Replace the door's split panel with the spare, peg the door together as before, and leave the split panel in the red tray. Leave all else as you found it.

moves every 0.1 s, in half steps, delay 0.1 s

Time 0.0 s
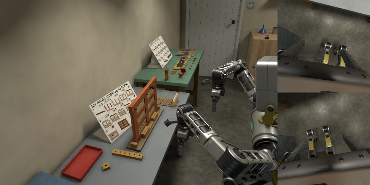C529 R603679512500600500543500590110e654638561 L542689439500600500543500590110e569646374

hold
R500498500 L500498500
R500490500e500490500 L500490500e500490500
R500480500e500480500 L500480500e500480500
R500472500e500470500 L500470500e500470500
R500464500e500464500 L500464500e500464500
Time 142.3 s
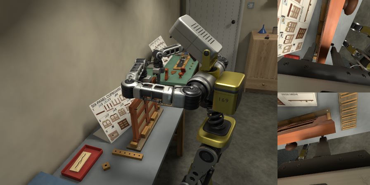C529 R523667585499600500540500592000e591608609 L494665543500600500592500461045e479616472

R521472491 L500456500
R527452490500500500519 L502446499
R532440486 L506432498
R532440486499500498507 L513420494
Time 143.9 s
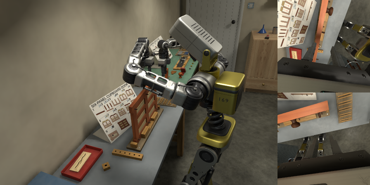C529 R533650581500600500540500592036e599600609 L499633540500600500592500461045e483595472

hold
hold
hold
hold
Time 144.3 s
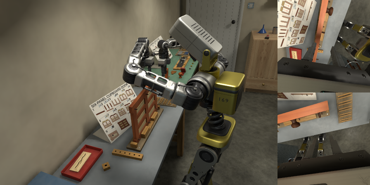C529 R533650581500600500540500592036e599600609 L499633540500600500592500461045e483596472

done
